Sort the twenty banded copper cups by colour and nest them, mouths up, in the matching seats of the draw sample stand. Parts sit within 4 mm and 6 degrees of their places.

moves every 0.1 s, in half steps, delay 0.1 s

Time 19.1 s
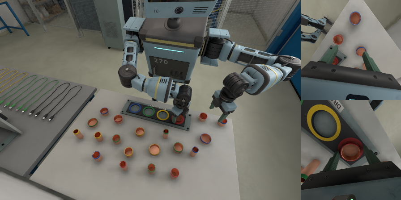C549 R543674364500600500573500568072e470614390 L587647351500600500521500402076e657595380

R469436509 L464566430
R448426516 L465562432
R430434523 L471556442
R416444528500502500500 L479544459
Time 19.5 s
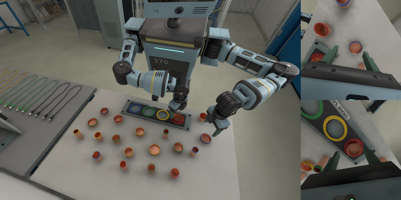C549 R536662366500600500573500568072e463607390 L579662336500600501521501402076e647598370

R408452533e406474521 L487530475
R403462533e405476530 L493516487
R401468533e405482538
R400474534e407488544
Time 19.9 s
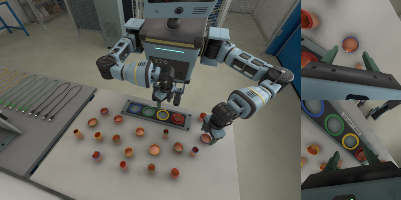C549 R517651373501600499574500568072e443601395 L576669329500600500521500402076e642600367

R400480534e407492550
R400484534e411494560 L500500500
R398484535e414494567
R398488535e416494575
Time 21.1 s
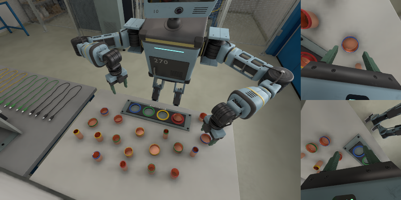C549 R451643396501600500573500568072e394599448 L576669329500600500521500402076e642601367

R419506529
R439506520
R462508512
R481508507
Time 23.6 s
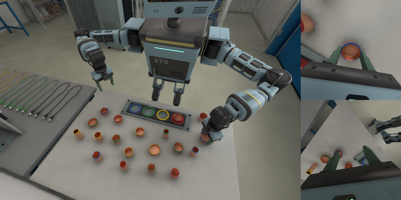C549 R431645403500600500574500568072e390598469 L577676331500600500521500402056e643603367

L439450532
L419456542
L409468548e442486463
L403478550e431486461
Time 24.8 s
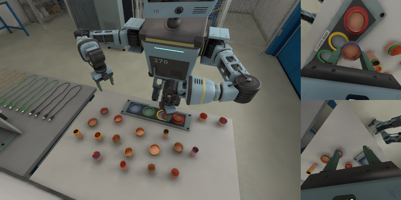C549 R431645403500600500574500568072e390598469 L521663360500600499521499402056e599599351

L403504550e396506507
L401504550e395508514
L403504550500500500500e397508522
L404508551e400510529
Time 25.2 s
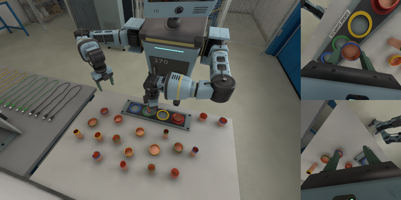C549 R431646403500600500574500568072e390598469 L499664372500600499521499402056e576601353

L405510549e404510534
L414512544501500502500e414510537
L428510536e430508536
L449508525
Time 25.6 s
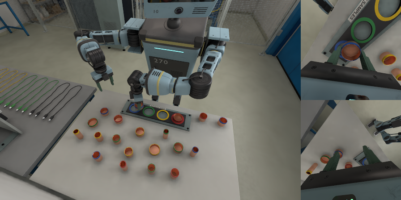C549 R431645403500600500574500568072e390599469 L480666382500600500522500402056e555603361

L471510515
L489506504
hold
hold
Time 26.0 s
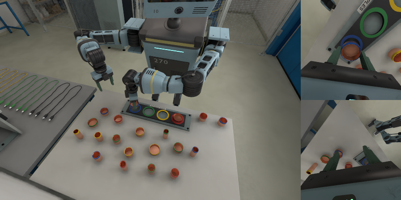C549 R431645403500600500574500568072e390598469 L474668385500600500522500402056e548604365

L500498500
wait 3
L500502500
L500506500
L502510499
L502510499
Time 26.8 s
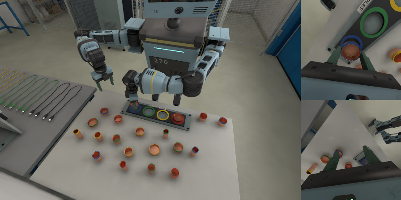C549 R431645403501600500574500568072e390598469 L474669385500600500521500402056e548605365

L501510497
L499510498
L500512500
L501512502
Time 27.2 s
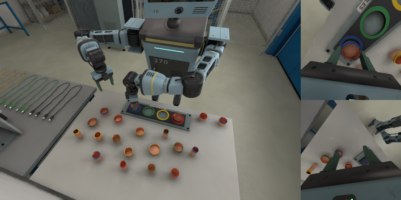C549 R431645403500600500574500568072e390598469 L474671384500600500522500402056e548606365

L502510499
L500510500
L500510500
L500510500
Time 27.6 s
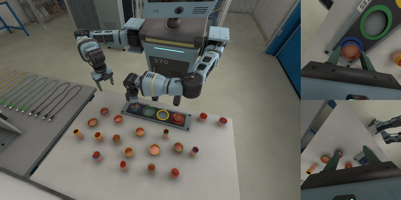C549 R431645403500600500574500568072e390598469 L474674384500600500522500402056e548608365

L500508500
L500504500
hold
hold
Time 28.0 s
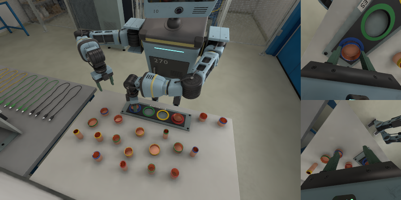C549 R431645403500600500574500568072e390598469 L474676384500600500521500402056e548609366

R496504489500500500504 L500500500500500500516
R491510476 L500498500
R482520455 L502488499
R473526435 L506472498
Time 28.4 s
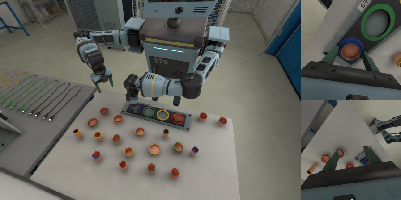C549 R430647399501600500574500568076e390599467 L474675385500600500521500402072e548609366

R468532422 L520448495
R465536415 L539430490e535454475
R465540413 L560426485
R465542415e519510434 L578434481500500500497
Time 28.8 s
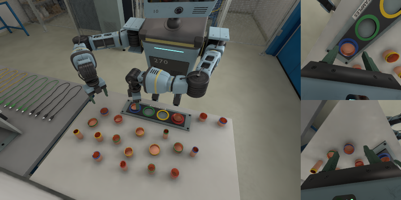C549 R422654382501600500574499568076e392602455 L480663383499600499521500402072e553603362

R465542415499500503500 L589446477502500499497
R466542417 L597456474501500497500
R471542430 L599464475
R476538445 L601470474e601478481
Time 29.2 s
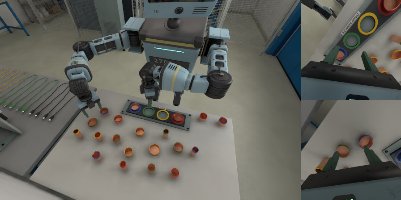C549 R415663364501600501574499568076e397605441 L500652378499600499521500402069e570596354

R485530465 L603476474
R493520481 L605478473
R497510492 L605482473
L603486474
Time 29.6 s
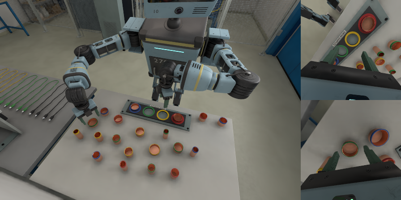C549 R412669358500600500574500568076e400608434 L522646372499600499521500402069e593592351

L603490474e613494519
L607492472
L605492473
L605496473
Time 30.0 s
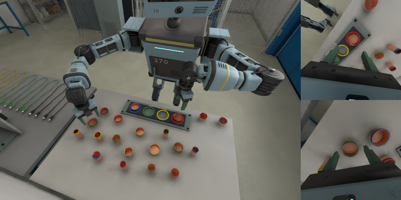C549 R412669358500600500574500568076e400608434 L545644365500600500521500402069e618592355

L602496472500500500500
L602498472
L605502473e595502568
L603504474
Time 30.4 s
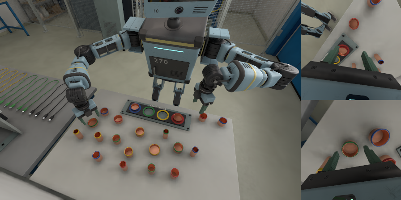C549 R412669358500600500574500568076e400608434 L565643360499600500521500402069e642594366

L591504476
L575506479
L552508484
L529508492
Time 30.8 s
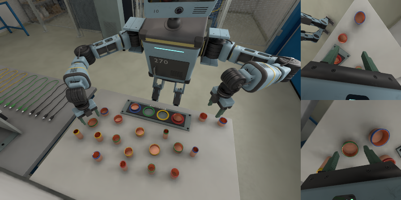C549 R412669358500600500574500568076e400608434 L586644354499600500521501402069e657595380

L511506496
L504502499497500499500
hold
hold
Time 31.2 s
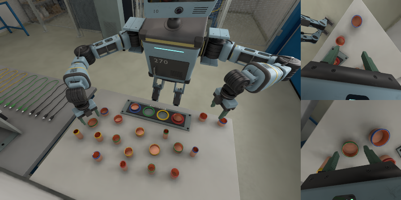C549 R412669358500600500574500568076e400608434 L589645354500600499521500402069e660596383

R501506496
R501514491
R502524493
R501530496
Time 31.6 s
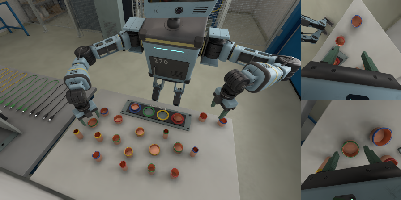C549 R412671357500600500574500568076e401609433 L589645354500600499521499402069e660596383

R501526497
R500518500
R498508501
hold
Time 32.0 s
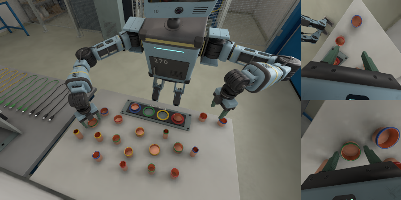C549 R412676356500600500574500568076e402611432 L589645354500600499521499402069e660596383

hold
R500500500500500500471
hold
hold
hold
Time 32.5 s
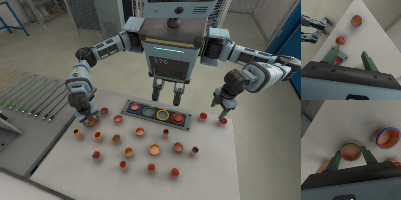C549 R412676356500600500574500568057e402612432 L589645354500600499521499402069e660596383

hold
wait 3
R504486499
R509470501
R531450508 L500500500
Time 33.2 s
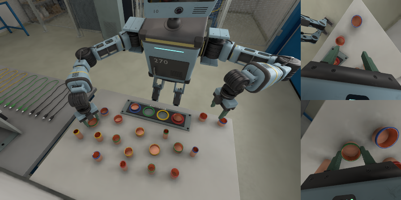C549 R413674356500600500574500568057e402611432 L589645354500600499521499402069e660596383

R557442516e494472502
R581446520
R594458526
R604470529
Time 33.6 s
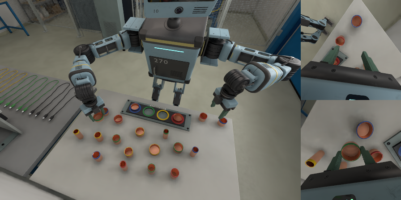C549 R426663360500600500574500568057e401607433 L589645354500600499521499402069e660596383

R606480528
R608488527
R608492527e520498467
R608496529e525500463
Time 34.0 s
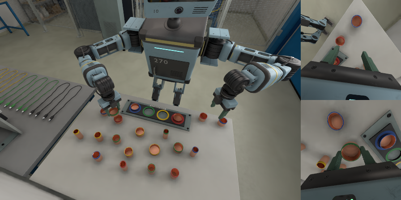C549 R449659366500600500574500568057e403607429 L589645354500600499521499402069e660596383

R608500529e530508459
R608508529e537510455
R606512528e544512450
R606516528e551516448
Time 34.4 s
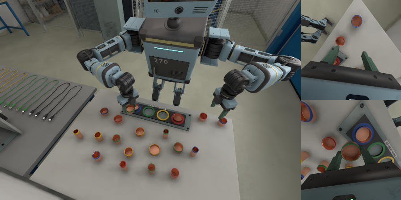C549 R472660372499600500574500568057e410608420 L589645354500600499521499402069e660596383

R601522527501500497500e553520451
R590528525
R571530519
R545528514
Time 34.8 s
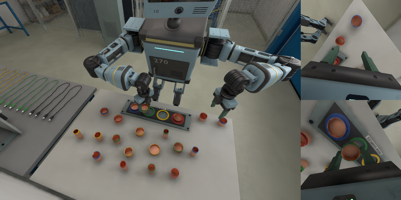C549 R493666377500600501574500568057e421612409 L589645354500600499521499402069e660596383

R521524505
R507512502
hold
hold
